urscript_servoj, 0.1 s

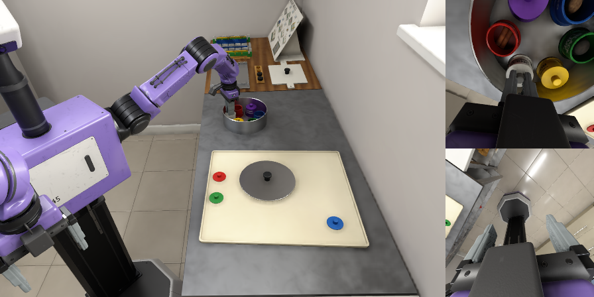R joints 148 39 64 106 97 115 -160, 401 -136 370, 0 0 -100, 0 -100 0, 94. L joints 151 57 -93 78 57 -62 -36, 13 761 62, 0 0 -100, 91 -40 0, 14. Torso joints 782. Base. Camera 840 -132 857, -54 54 -64, 74 67 -6
servoj([2.5882, 0.6841, 1.1247, 1.8531, 1.6924, 2.0029, -2.7903]) # right
rq_move(0) # right
servoj([2.6366, 0.9954, -1.6206, 1.3699, 0.9977, -1.0862, -0.6260]) # left
rq_move(217) # left
set_torso([0.782])
set_base([0.000, 0.000, 0.0000])

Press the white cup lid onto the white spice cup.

servoj([2.5865, 0.6758, 1.1274, 1.8491, 1.6943, 2.0027, -2.7866]) # right
servoj([2.6291, 1.0256, -1.6005, 1.3522, 0.9903, -1.0644, -0.6291]) # left
rq_move(255) # left
set_base([0.000, 0.000, -0.0001])
